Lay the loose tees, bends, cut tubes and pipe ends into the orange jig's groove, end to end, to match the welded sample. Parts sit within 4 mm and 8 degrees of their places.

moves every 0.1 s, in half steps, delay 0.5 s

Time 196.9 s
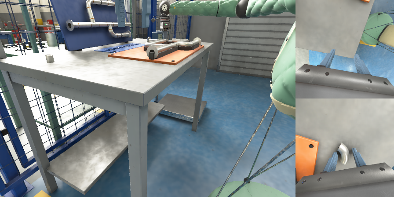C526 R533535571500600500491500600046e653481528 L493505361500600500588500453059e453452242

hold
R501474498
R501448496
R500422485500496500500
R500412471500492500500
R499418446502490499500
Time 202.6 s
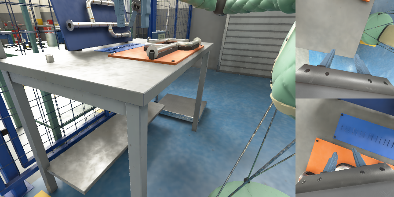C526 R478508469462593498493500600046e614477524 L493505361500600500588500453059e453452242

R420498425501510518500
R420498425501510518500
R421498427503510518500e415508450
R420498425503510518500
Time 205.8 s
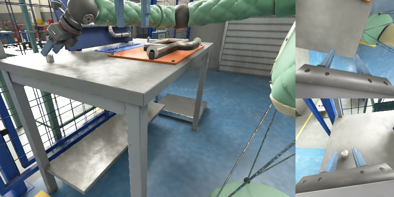C526 R411530406426565517522499597046e546495479 L493505361500600500588500453059e453451243

R502496501500500500460
R502498501500500500460
R502498499500500500460
hold
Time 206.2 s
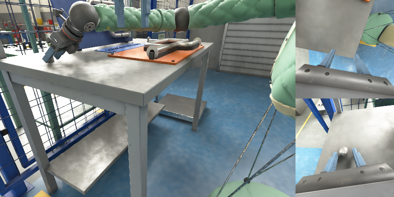C526 R411534405426565517522499597046e547498479 L493505361500600500588500453059e453451243

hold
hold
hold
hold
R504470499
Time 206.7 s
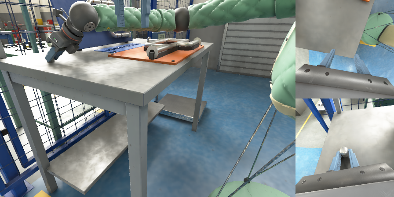C526 R411534406426565517522499597024e547498479 L493505361500600500588500453059e453451243

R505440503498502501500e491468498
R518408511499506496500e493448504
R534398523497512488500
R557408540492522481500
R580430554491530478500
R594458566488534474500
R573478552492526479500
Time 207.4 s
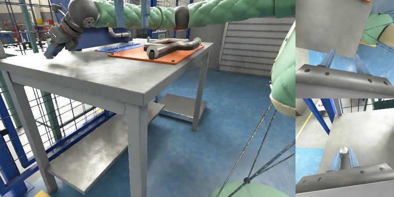C526 R411529406426565518523500597025e546495480 L493505361500600500588500453059e453451243

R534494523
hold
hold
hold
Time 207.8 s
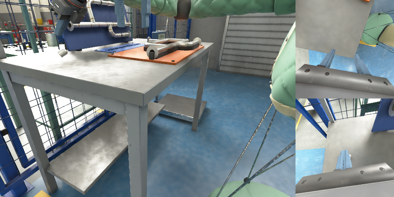C526 R421511413437573525536500593000e549484484 L493505361500600500588500453059e453451243

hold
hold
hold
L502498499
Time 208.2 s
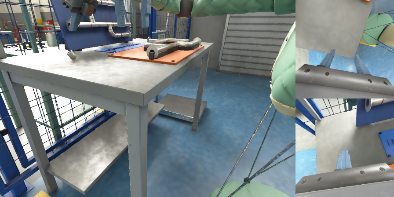C526 R430509420447580528546499589000e552482488 L493505361500600500588500453059e453452243

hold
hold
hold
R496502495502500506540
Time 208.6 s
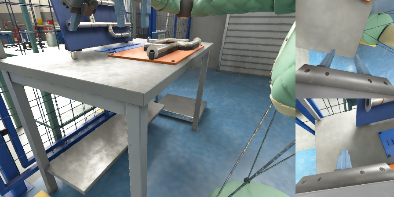C526 R430509420447580529547499589000e553482488 L493505361500600500588500453059e453452243

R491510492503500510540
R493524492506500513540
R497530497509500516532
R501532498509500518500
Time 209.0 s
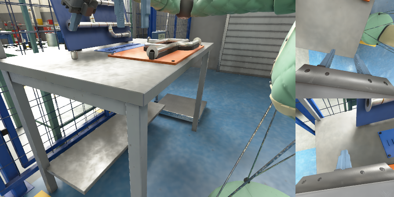C526 R430509420447580529547499589000e552482488 L493505361500600500588500453059e453452243

R502532499509500516500
R502532499508500514500
R502524499505500511500
R504516499
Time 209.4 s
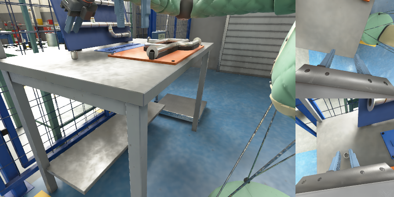C526 R429513419441575531547500589046e553486488 L493505361500600500588500453059e453452243

hold
hold
hold
hold
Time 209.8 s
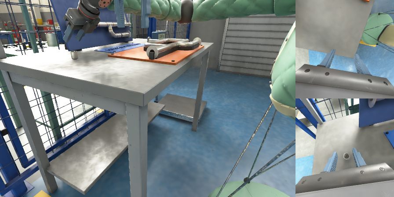C526 R428519419434567535547500588046e554489488 L493505361500600500588500453059e453452243

R502516501
R502534501
R502548501
R502546501
R504538501e498520494
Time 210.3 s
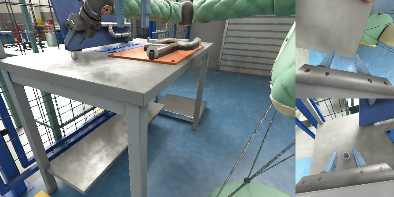C526 R428522419433565535547500588046e554491489 L493505361500600500588500453059e453452243

R502522499501500502500
R502506499
hold
hold
